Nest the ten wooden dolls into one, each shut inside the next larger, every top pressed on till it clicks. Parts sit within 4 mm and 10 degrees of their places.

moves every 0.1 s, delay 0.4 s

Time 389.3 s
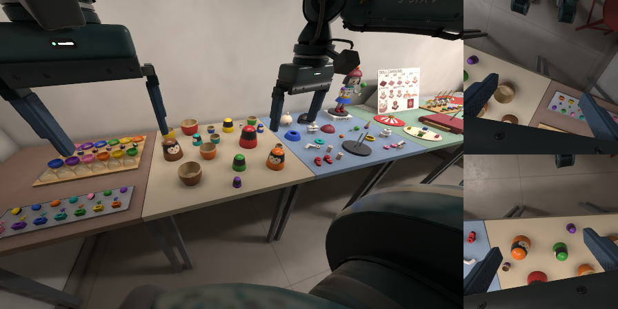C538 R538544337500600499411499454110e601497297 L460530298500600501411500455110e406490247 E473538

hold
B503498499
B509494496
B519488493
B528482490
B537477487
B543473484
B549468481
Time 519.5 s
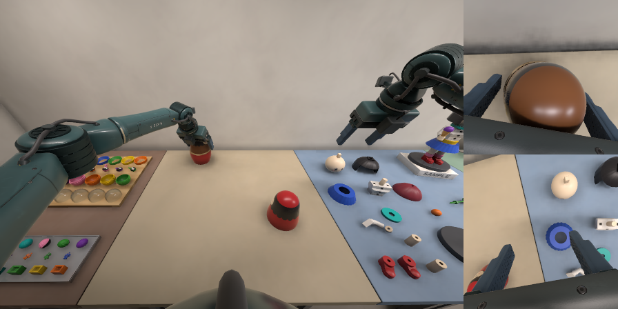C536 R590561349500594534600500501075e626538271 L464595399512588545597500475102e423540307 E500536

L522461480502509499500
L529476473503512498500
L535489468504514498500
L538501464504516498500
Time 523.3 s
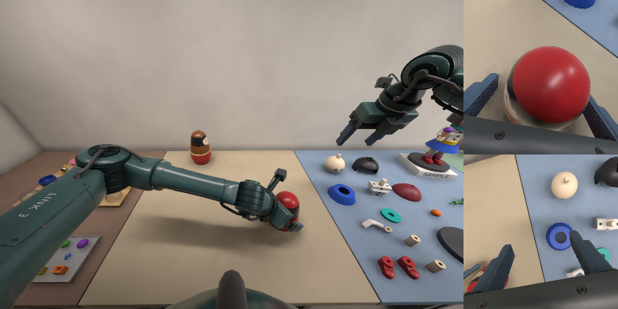C536 R590561349500594534600500501075e626537271 L542609323559573535551500414110e437553309 E500536

L500500500
hold
hold
hold
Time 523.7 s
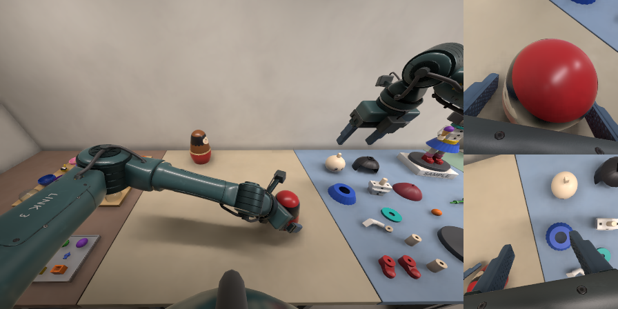C536 R590560349500594534600500501075e626537271 L542609323559573534550500414101e436552309 E500536

L498489503500498500490
L495478509500495500500
L489469519500490500500
L483466528500486500500
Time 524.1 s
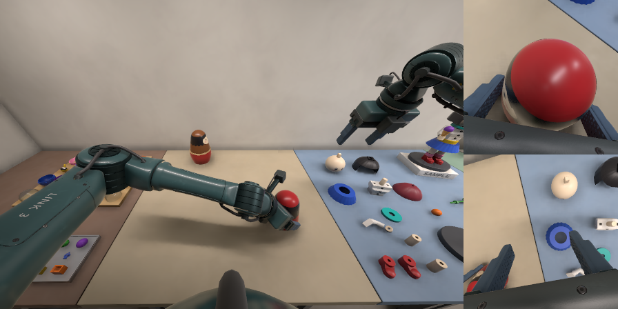C536 R590560349500594534600500501075e626537271 L542609323559573534550500414095e437552309 E500536

L479466534500483500500
L478470535500482500500e493481500
Re500498500 L478473535500482501500e496481499
L478475536500482501500e496482499
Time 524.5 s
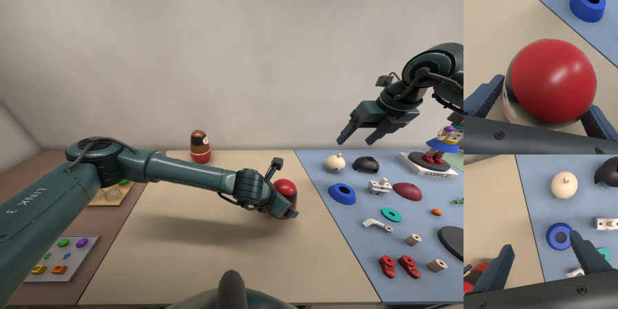C536 R590560349500594534600500501075e626537271 L538599329555573540559500419095e435548310 E500536

L478477535500481500500
L478477534501481500500
L478478534501482500500
L478479535500482500500
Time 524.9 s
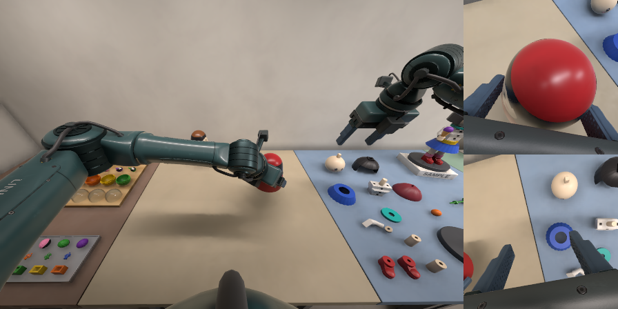C536 R590561349500594534600500501075e626537271 L529586344542573553578500438095e431540310 E500536

L477480534500482500500
L477480533500482501500
L477480533500482501500
L479482531500482500500
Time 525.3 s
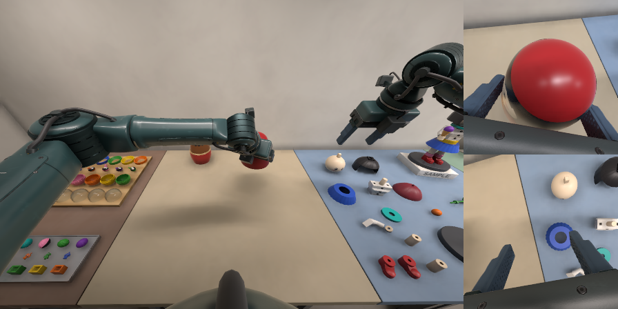C536 R590560349500594534600500501075e626537271 L519576359526573563592500462095e431535309 E500536

L482485526501485500500
L487489519501490500500
L493494510501495500500
L497498503500498500500
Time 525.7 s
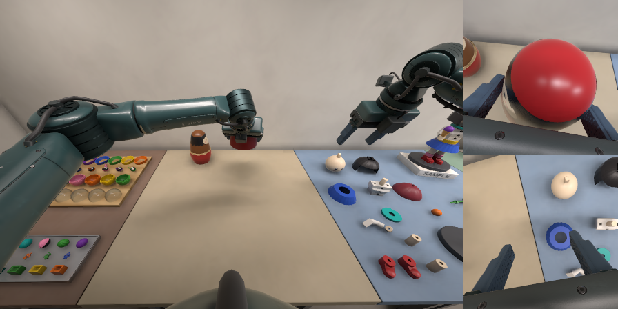C536 R590560349500594534600500501075e626537271 L509568373509574567599500488095e434531309 E500536

L500500500
hold
L499500501
L489500505
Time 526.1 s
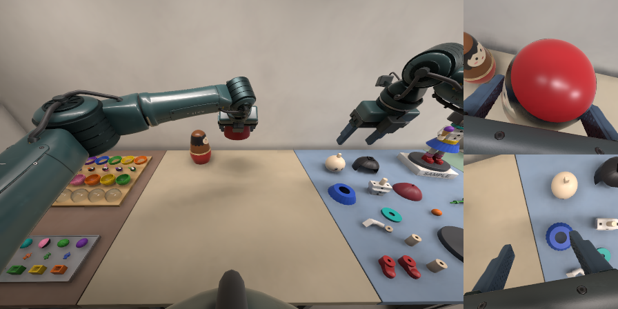C536 R590560349500594534600500501075e626537271 L504564380500573568600500501095e437529309 E500536

L478500510
L468500515
L462500518
L459501519e475501496
L459501519e476501495
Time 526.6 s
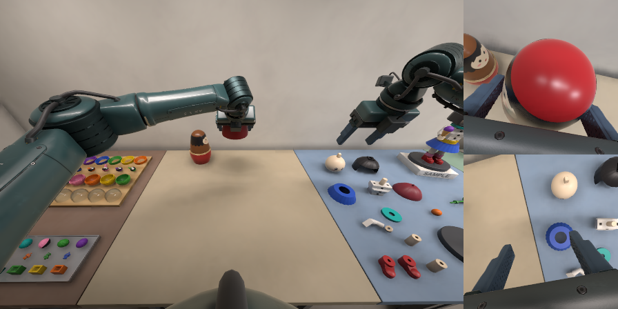C536 R590561349500594534600500501075e626537271 L501564381500573568600500501095e436529309 E500536

L460502518e478503495
L460505518e480505495
L462508517
L466513516
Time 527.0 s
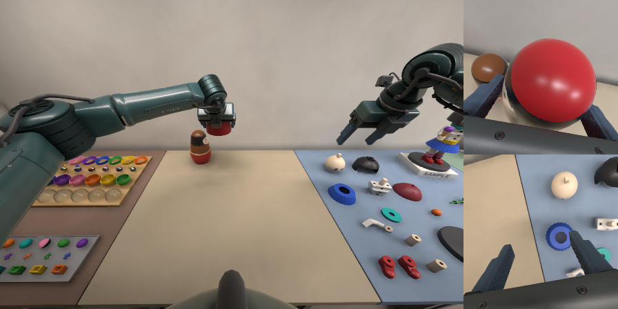C536 R590561349500594534600500501075e626537271 L485564389500573568600500501095e426530307 E500536

L477520511
L488526505
L496534501
L500540500
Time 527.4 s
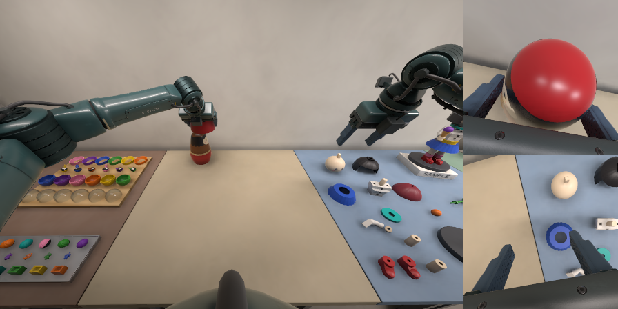C536 R590561349500594534600500501075e626537271 L468567396500573568600500501095e417532305 E500536

L501540500
L501535500
L500524499
L500515499
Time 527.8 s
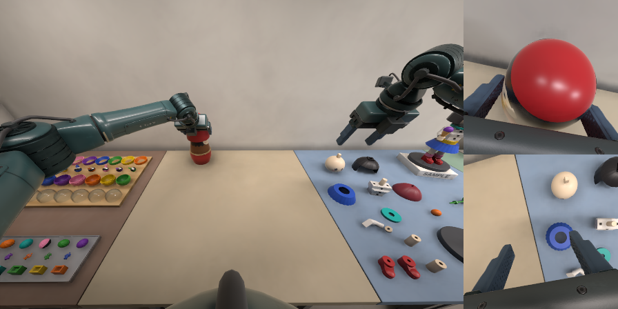C536 R590561349500594534600500501075e626537271 L463580398500573568600500501095e414538305 E500536

L500510500
L500509500
L500509499
hold
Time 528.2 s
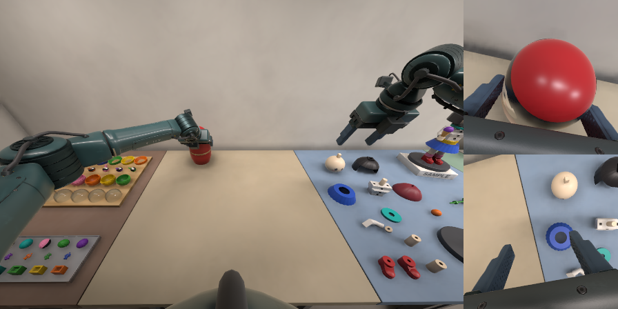C536 R590561349500594534600500501075e626537271 L463593398500573568600500501095e415546305 E500536

hold
L500504500
L500501500499500501515
hold
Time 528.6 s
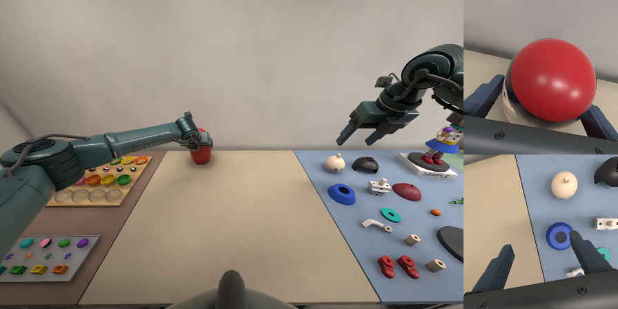C536 R590561349500594534600500501075e626537271 L463594399500572569600499501095e414546305 E500536

L500500500499500500500
hold
L500497500
L500488499
L499476497
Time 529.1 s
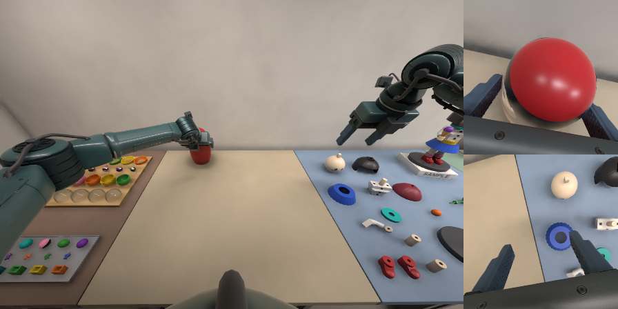C536 R590561349500594534600500501075e626537271 L463594398499573569600500501105e415546305 E500536

Re500500500 L495463492e490479496
L491455487e485474493
L486456478
L483461470
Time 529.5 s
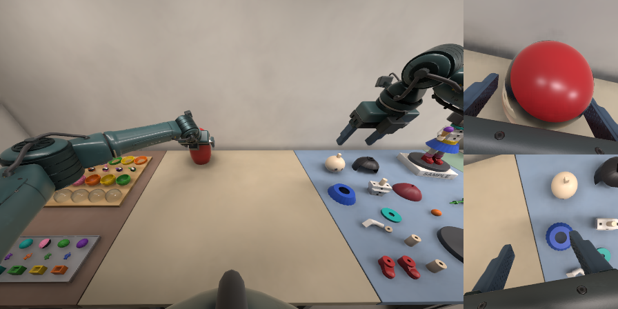C536 R590561349500594534600500501075e626537270 L464590398500573568600500501110e414544304 E500536

L479465465
L479470465
L482477470
L487484477
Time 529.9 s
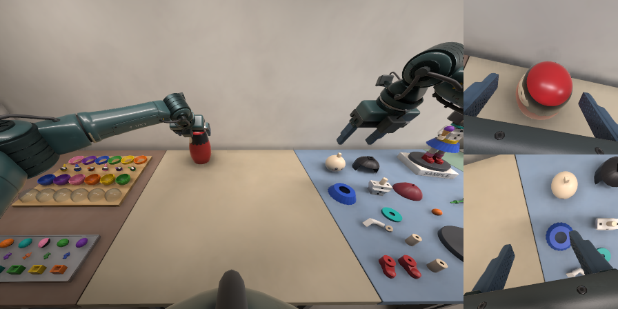C536 R590560349500594534600500501075e626536271 L459572390500573568600500501110e404533299 E500536

L493492488
hold
hold
hold
